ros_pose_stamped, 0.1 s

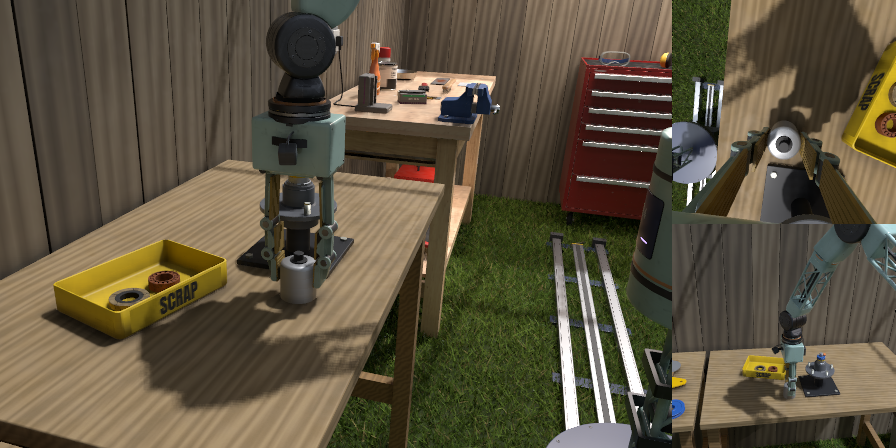R 713 414 51, 0 0 -100, 100 -1 0, 57. Base. Camera 423 1234 460, 25 -90 -36, -96 -28 3
pose: {position: {x: 0.7125, y: 0.4138, z: 0.0506}, orientation: {x: 0.712, y: 0.702, z: -0.001, w: 0.000}}
gripper: {position: 0.0570}
base: {forward: 0.0000, left: 0.0000, turn_left: 0.000}

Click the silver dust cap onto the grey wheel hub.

pose: {position: {x: 0.7126, y: 0.4138, z: 0.0507}, orientation: {x: 0.712, y: 0.702, z: -0.001, w: 0.000}}
gripper: {position: 0.0473}
base: {forward: 0.0000, left: -0.0002, turn_left: 0.000}
